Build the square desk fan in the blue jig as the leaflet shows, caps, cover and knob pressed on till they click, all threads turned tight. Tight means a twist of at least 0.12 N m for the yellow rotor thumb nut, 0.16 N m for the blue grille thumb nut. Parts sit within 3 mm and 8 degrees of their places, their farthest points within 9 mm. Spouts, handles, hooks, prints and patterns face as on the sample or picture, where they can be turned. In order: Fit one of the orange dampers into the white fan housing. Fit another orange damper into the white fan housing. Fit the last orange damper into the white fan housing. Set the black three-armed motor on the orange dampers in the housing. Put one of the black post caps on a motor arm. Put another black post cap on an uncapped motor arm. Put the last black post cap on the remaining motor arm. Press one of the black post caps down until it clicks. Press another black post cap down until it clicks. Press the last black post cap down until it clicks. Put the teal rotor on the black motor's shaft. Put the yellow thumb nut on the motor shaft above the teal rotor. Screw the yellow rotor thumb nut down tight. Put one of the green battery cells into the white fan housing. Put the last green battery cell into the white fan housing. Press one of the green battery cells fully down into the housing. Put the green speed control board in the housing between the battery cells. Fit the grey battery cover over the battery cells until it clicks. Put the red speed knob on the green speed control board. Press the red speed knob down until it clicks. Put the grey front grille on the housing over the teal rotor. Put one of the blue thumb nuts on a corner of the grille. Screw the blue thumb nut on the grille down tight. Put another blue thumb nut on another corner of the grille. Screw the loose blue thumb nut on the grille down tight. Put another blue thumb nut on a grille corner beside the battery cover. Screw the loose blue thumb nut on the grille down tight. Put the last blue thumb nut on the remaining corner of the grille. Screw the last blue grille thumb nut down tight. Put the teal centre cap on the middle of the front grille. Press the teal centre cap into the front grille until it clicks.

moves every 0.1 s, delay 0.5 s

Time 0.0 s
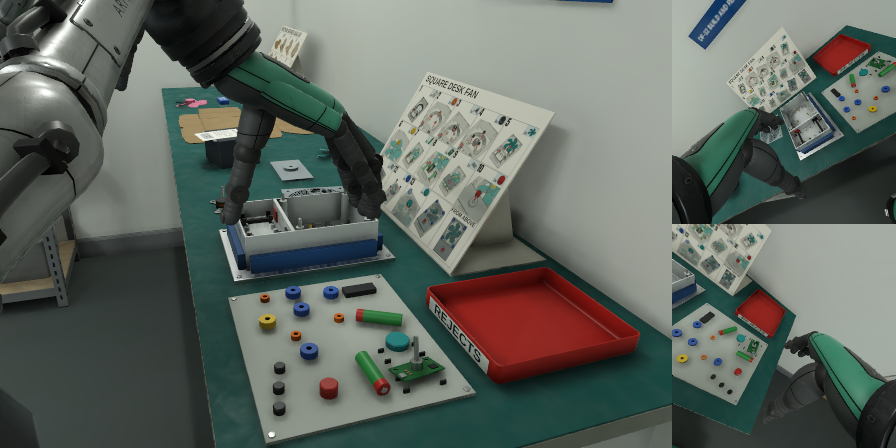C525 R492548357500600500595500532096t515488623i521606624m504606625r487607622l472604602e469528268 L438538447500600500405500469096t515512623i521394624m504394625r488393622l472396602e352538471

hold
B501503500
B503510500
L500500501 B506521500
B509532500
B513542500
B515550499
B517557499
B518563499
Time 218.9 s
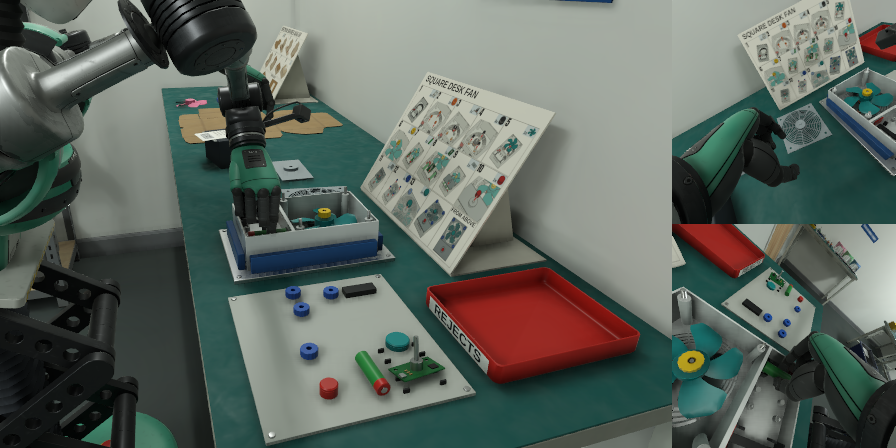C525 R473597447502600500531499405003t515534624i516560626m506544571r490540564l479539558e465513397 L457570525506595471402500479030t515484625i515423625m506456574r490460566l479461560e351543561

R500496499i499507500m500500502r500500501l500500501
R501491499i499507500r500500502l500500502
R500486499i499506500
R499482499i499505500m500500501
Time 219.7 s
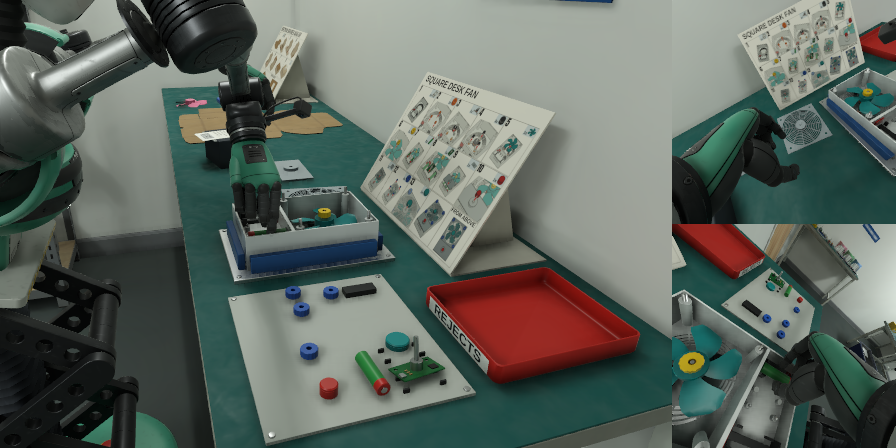C525 R473593447500600501531501405013t515528624i515567625m506544573r490540565l479539559e465511395 L457570525506595471402500479030t515484625i515423625m506456574r490460566l479461560e351543561

hold
hold
hold
R500502500t500503500i500497500
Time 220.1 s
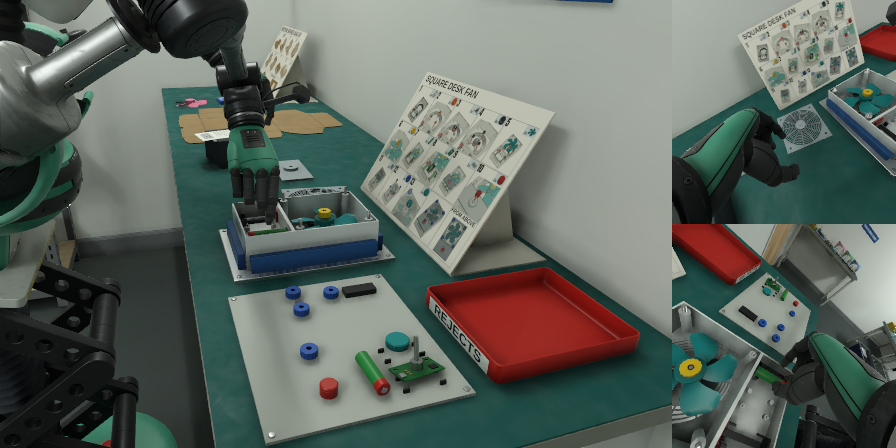C525 R473588447501600501531501405013t515527624i515568625m506544574r490540566l479539559e463507394 L457570525506595471402500479030t515484625i515423625m506456574r490460566l479461560e351542561

R500506500t500505500i500495500
R500509500t500505500
R500510500t500505500i500495500
R500507500t500505500i500495500
R500504500t501505499i501495499
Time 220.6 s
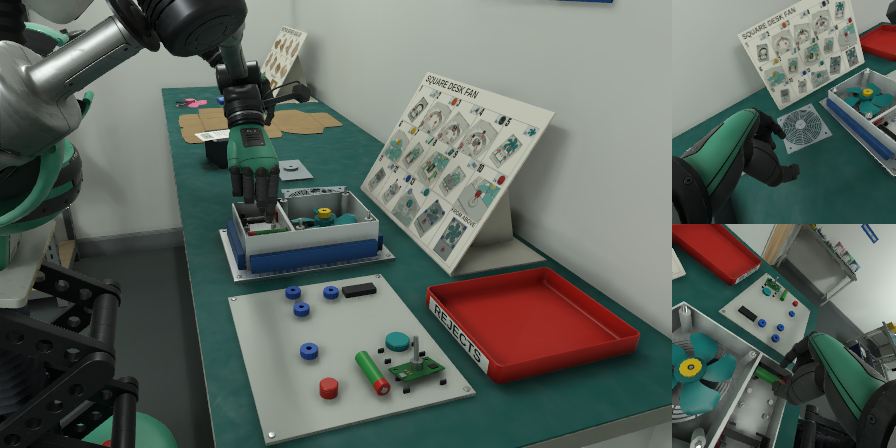C525 R473588447500600501531501405013t515527624i515566625m506544574r490540566l479539559e462507395 L457570525506595471402500479030t515484625i515423625m506456574r490460566l479461560e351543561

R500503499t502522492i504478491m500500498r500500498l500500498
R500504499t501505499i501495499m500499500r500500501l501500500
R500506500t502516493i503485493m500500498r500500499l500500499
R500508500t499495502i499505502m500500501r500500501l500500501
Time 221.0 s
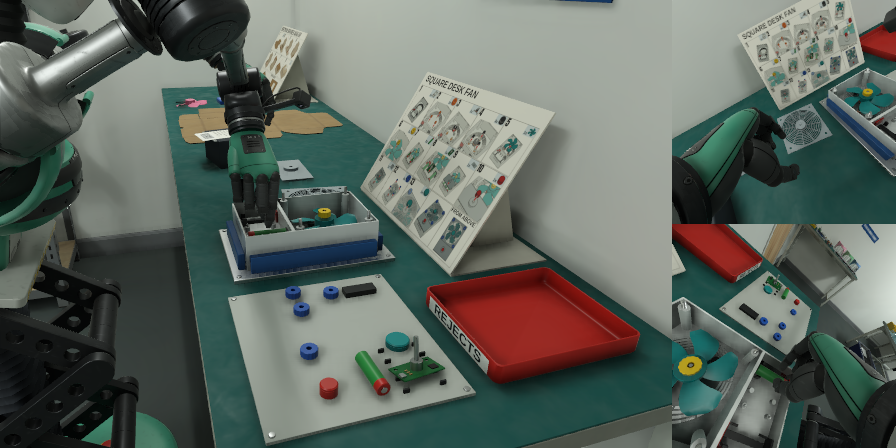C525 R473592447500600501531501405004t515533624i515560626m506544574r490540566l479539559e463509396 L457570525506595471402500479030t515484625i515423625m506456574r490460566l479461560e351543561

R501507501
R501506501i497505502
R501508501t500497501
R500510500t500498500i499503501
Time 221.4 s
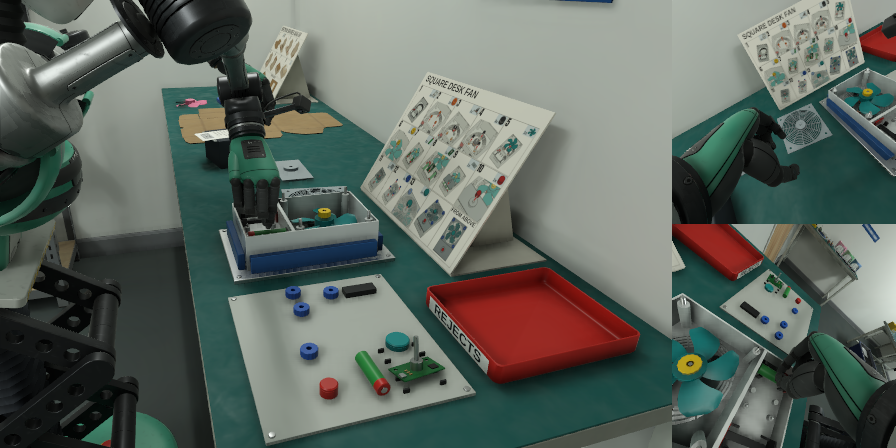C525 R473593447500600501531501405000t515541623i517552624m506544573r490540565l479539558e463509396 L457570525506595471402500479030t515484625i515423625m506456574r490460566l479461560e351543561

R500512501i499503501
R499513501t501500500
R500511501
Rt501504499i500496499
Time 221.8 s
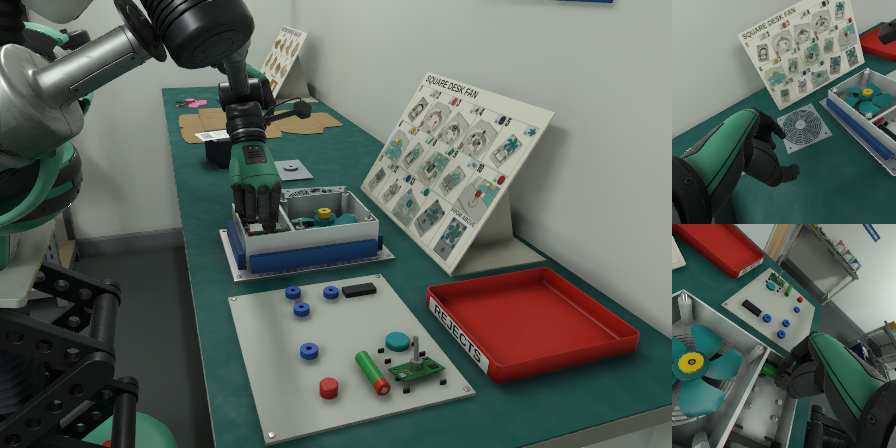C525 R473595447501600501531500405000t515537624i516555625m506543574r490540566l478539559e464510397 L457570525506595471402500479030t515484625i515423625m506456574r490460566l479461560e351543561

Ri501495498
Rt501505499i501494498
Ri501493497
Rt500505499i501491497
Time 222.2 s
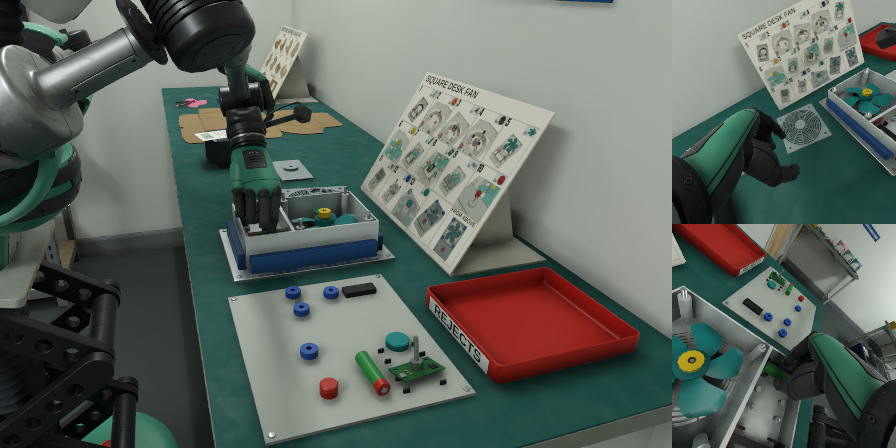C525 R473597447501600500531500405004t514533625i515561627m506544574r490540566l478539559e464512398 L457570525506595471402500479030t515484625i515423625m506456574r490460566l479461560e351543561

Rt500503499i501493497
R500503499t500496499i500499496
R500501499t501494499i501500496
Rt501493499i501500496
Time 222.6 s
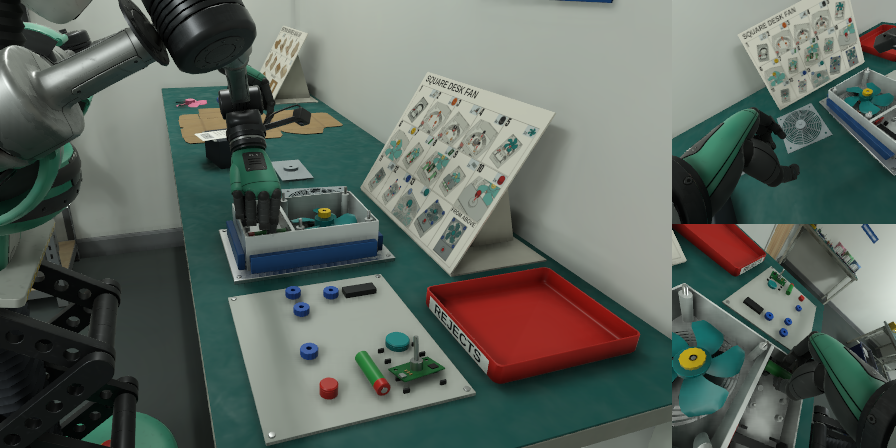C525 R473598448501600499531499405004t515534625i515562627m506544574r490540566l478539559e464512399 L457570525506595471402500479030t515484625i515423625m506456574r490460566l479461560e351543561

R501500498t500496500
R502499497
R502497496
R502492496
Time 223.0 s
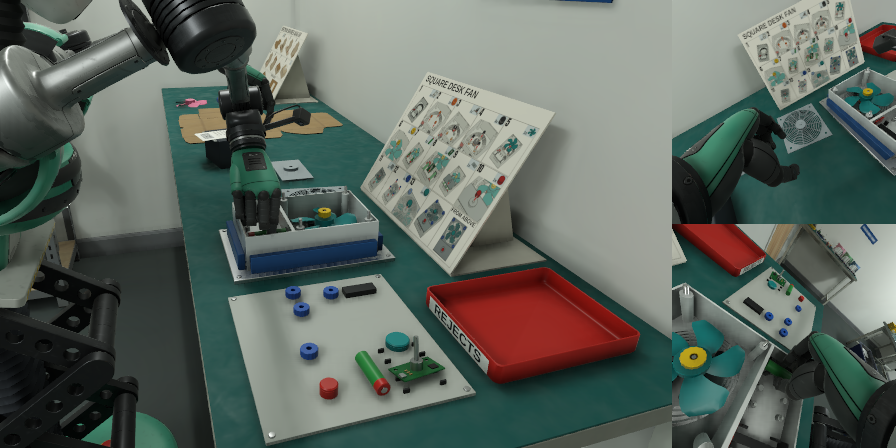C525 R473598448501600499532499405005t515533624i515564626m506544574r490540566l478539559e464512399 L457571525506595471402500479030t515484625i515423625m506456574r490460566l479461560e351543561

R502486495
R501479495
R499478496502500501500i500499499e495487489
R499482499i499502502
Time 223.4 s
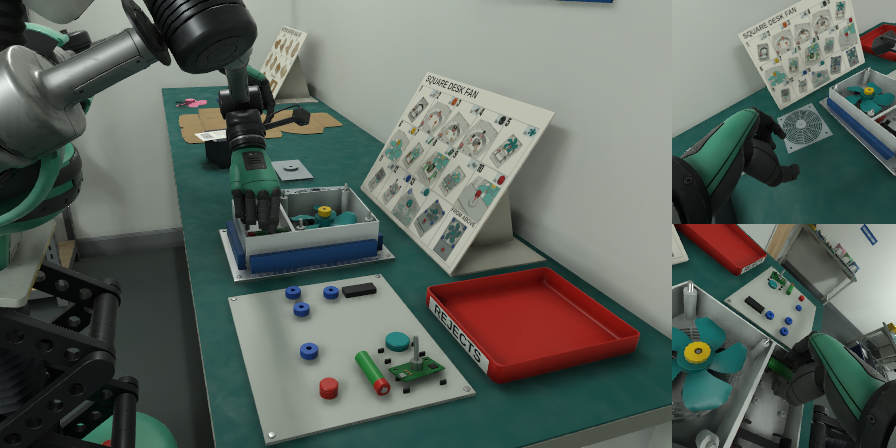C525 R473598449501600499532499405012t515528624i515567626m506544574r490540566l478539559e464512399 L457571526506595471402500479030t515484625i515423625m506456574r490460566l479461560e351543561

R499488500i499503503
hold
R500498499
hold
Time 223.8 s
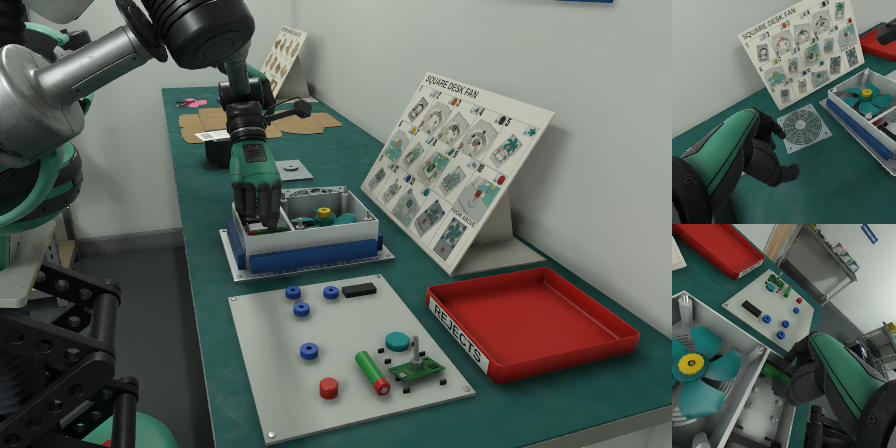C525 R473593447501600500531500405010t515528624i516563622m506544574r490540566l478539559e463509395 L457570525506595471402500479030t515484625i515423625m506456574r490460566l479461560e351543561

hold
hold
R502499496500497500500t500499500i500501500
R505499491500494500500
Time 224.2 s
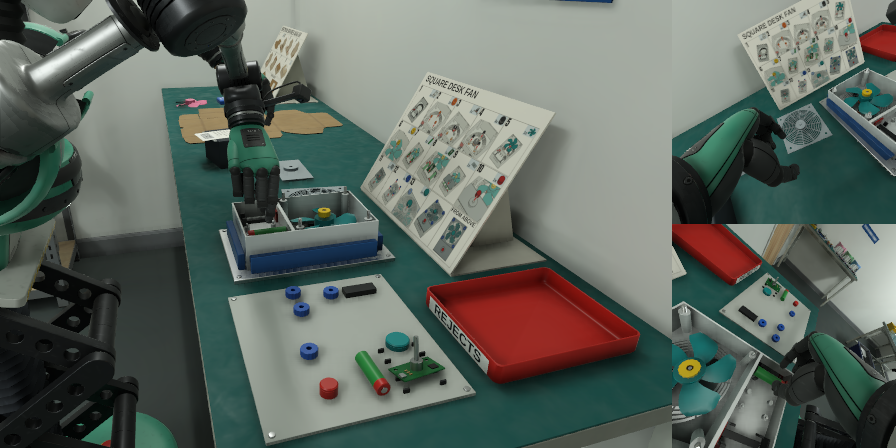C525 R473588447500600501532501405012t515528624i515566625m506544574r490540566l478539559e462507394 L457571525506595471402500479030t515484625i515423625m506456574r490460566l479461560e351542561

R510500481500488500500
R514501473500482500500
R519502464500476500500
R523504457500472500500e494499444
R525507454500470500500
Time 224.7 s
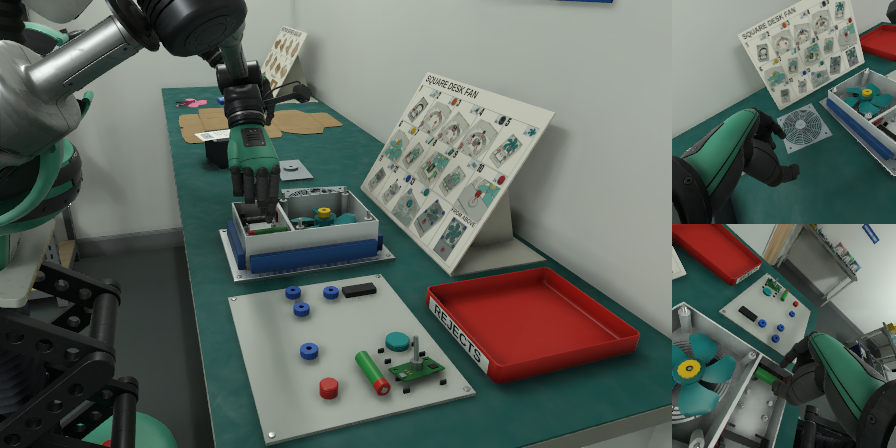C525 R473588446500600501533501406012t515528624i515566625m506544574r490540566l478539559e462507394 L457570525506595471402500479030t515484625i515423625m506456574r490460566l479461560e351542561

R525508453500469500500e489521426
R525509454500469499500e486540418
R526510453500470499500e477555415
R526509453500470499500e465563422
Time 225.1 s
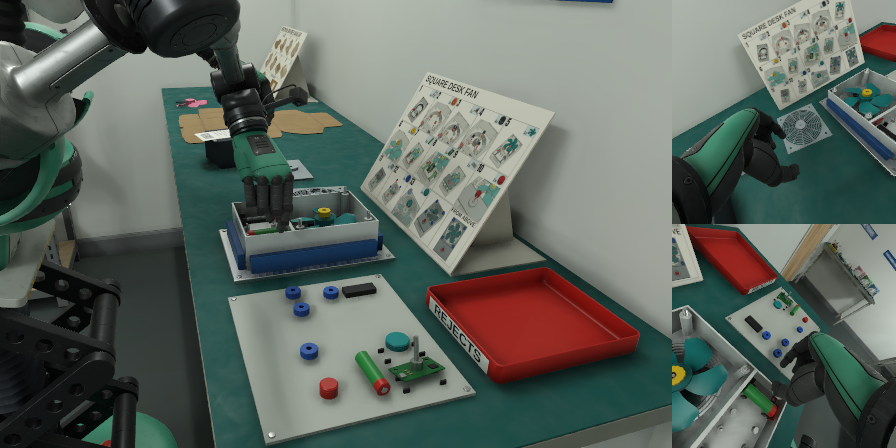C525 R480589434499600501558501419013t515527624i515567625m506544574r490540566l478539559e462506374 L457570525506595471402500479030t515484625i515423625m506456574r490460566l479461560e351543561

R526509453500469499500e453563431
R526510452500469499500e444555445
R527510452500469499500
R527510454500470499500
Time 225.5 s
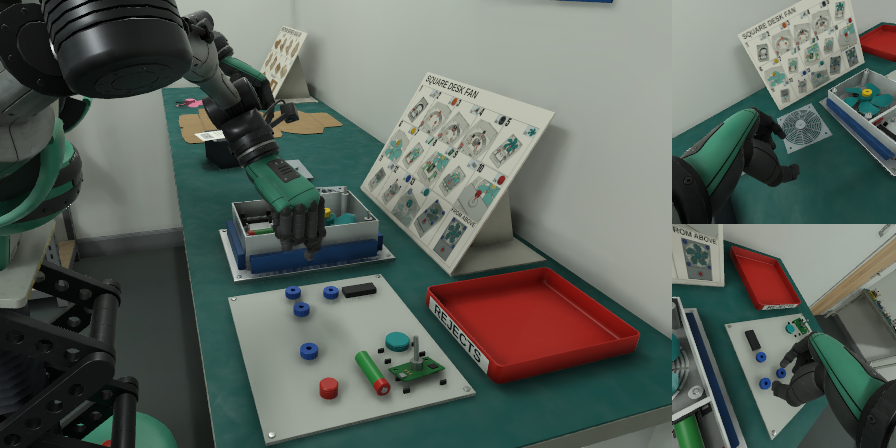C525 R488592418498600501585502447013t515527624i515567625m506544574r490540566l478539559e458514351 L457571525506595471402500479030t515484625i515423625m506456574r490460566l479461560e351543561

R525510457500472499500
R521509464500476500500
R516508472500481500500
R510506482500488499500
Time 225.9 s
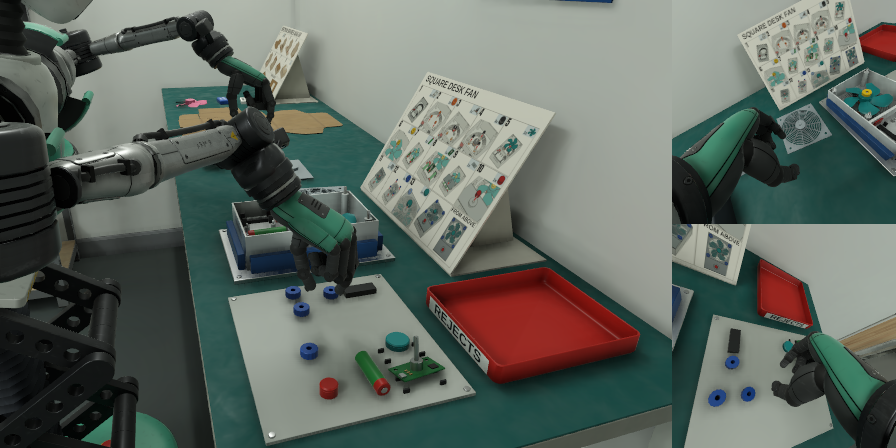C525 R500596397498600502600502493013t515527624i515567625m506544574r490540566l478539559e435542320 L457570525506595471402500479030t515484625i515423625m506456574r490460566l479461560e351543561

R505504490499494499500
R502501496
R501500500500499500500
hold
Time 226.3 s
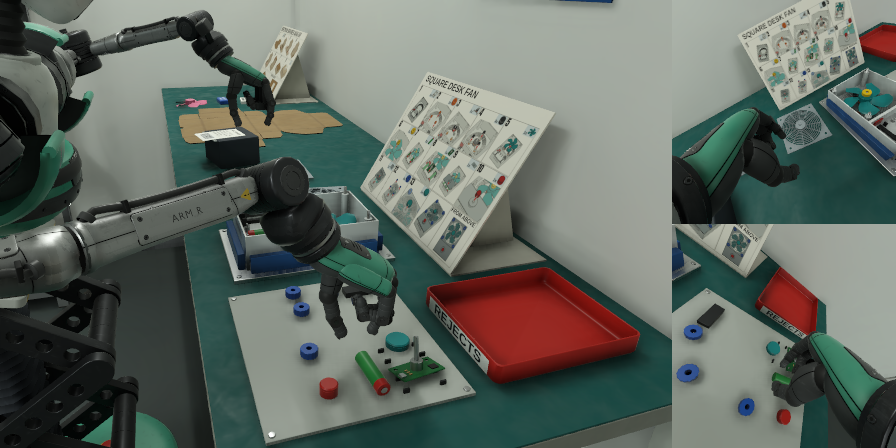C525 R509599383498600502596501527013t515527624i515567625m506544574r490540566l478539559e425548315 L457570525506595471402500479030t515484625i515423625m506456574r490460566l479461560e351543561

hold
hold
R499502500
R499504500
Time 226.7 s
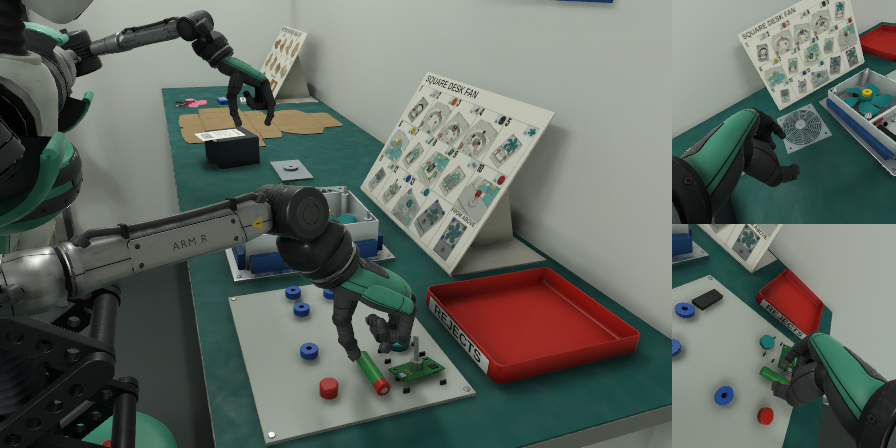C525 R512601378499600501593500538013t515527624i515567625m506544574r490540566l478539559e423549315 L457570525506595471402500479030t515484625i515423625m506456574r490460566l479461560e351543561

R499508500
R500510500
R500511500
R500510500
R500507500
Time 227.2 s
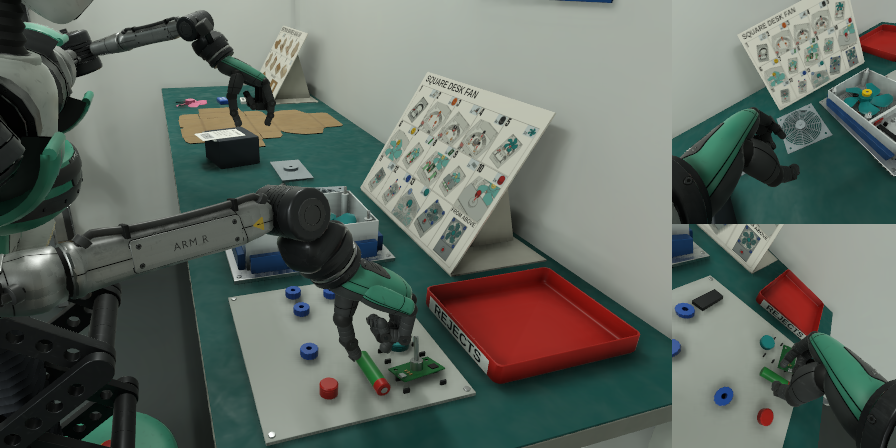C525 R512602378499600501593500538013t515527624i515567625m506544574r490540566l478539559e423549315 L457570525506595471402500479030t515484625i515423625m506456574r490460566l479461560e351543561

R500504500
hold
hold
hold
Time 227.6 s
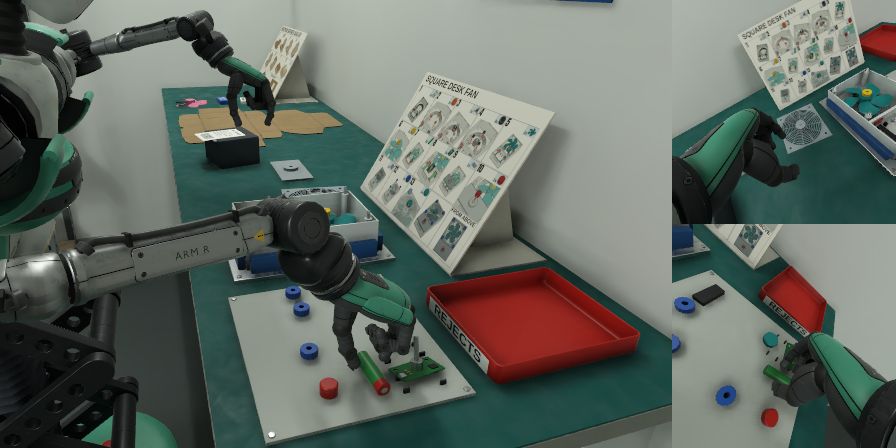C525 R512606378499600501593500538013t515527624i515567625m506544574r490540566l478539559e424549315 L457570525506595471402500479030t515484625i515423625m506456574r490460566l479461560e351543561

Rt500504500i500495500
hold
Ri500495500
Rt500503500i500495500
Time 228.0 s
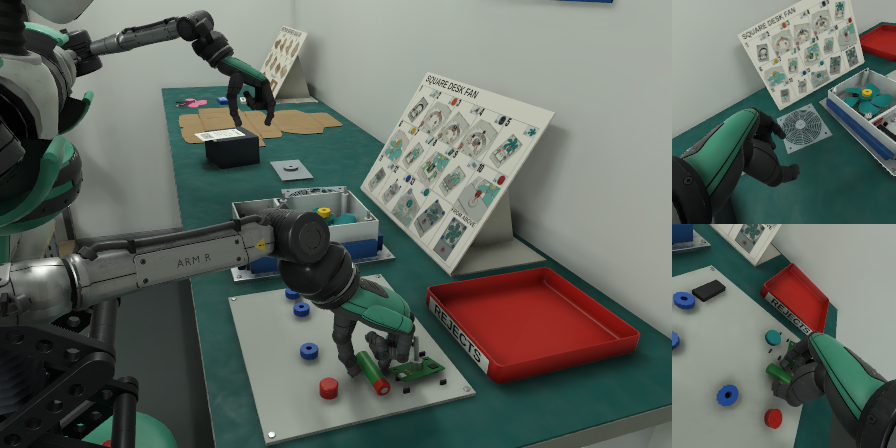C525 R512608378499600501593500538013t515527624i515567625m506544574r490540566l478539559e424549315 L457570525506595471402500479030t515484625i515423625m506456574r490460566l479461560e351543561

Rt500503500i501494500
Rt500499500i500498499
Rt500505498i501494497m500500499r500500499l501500499
Rt501511497i502489496m500500497r500500497l501500497
Rt501515496i502488496
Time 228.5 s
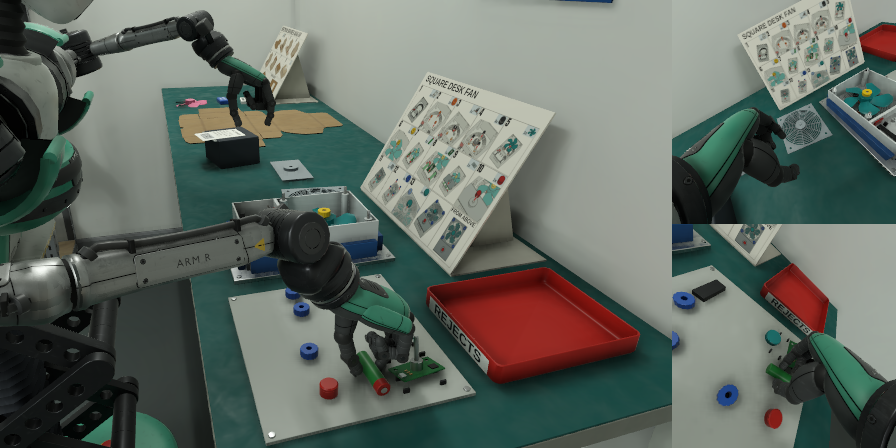C525 R512607378499600501593500538007t515531624i515562626m506544574r490540566l478539559e424549315 L457570525506595471402500479030t515484625i515423625m506456574r490460566l479461560e351543561

Rm500500497r500500497l501500497
R500499500i501488496m500500497r500500497l501500498
R500497500i502487496m500500497l500500498
R499494502500499500500m500500497r500500497l500500498
